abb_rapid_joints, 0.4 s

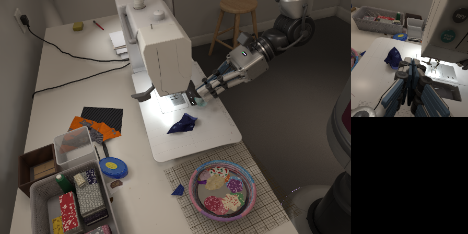R joints 66 69 123 117 67 -11, 381 -278 144, 88 3 -47, 3 -100 -2, 1. Torso joints 168. Camera 563 206 582, -13 -69 -71, -96 27 -8
MoveAbsJ [66.4,69.3,122.5,116.6,66.6,-10.6], vmax, fine, tool0;
g_MoveTo 1.1;
Set_torso [167.8];

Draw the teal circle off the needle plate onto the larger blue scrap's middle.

MoveAbsJ [45.0,60.1,128.7,144.8,54.0,-6.9], vmax, fine, tool0;
g_MoveTo 0.0;
